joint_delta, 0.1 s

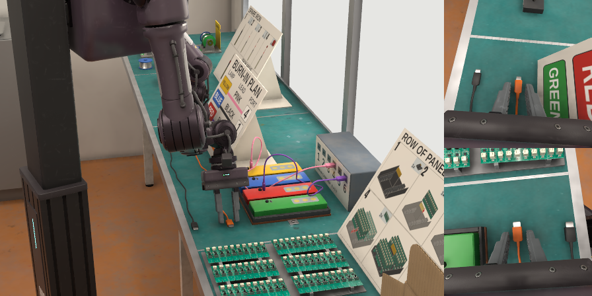R joints 3 11 -63 75 66 -93 101, 277 -135 15, -12 -41 -91, -96 29 0, 28. L joints 60 35 -123 65 -48 -37 -156, 439 409 16, 17 54 -82, 96 -29 0, 24. Torso joints 885. Base. Camera -511 -1534 917, 44 80 -41, 87 -49 -1

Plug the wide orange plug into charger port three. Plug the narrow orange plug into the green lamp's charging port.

R501500498499500499501472 L499499499498502502499476 B500500500
